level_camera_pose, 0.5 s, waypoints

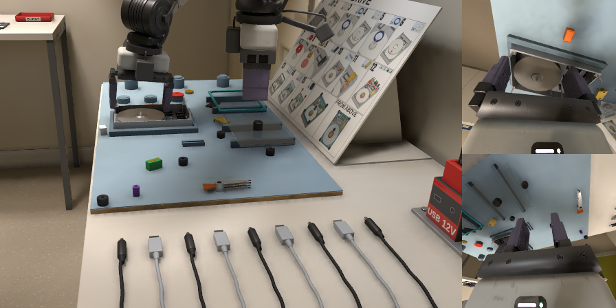R 45 211 750, 0 100 0, -2 0 -100, 41. L -173 300 934, -11 99 -3, 96 12 25, 94. Base. Camera 347, 1 40 92, 100 -3 0
R511553438500600500498500400041 L457575483489599497596512525094 B500500500

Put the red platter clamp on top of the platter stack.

L460566491491600498597509524054
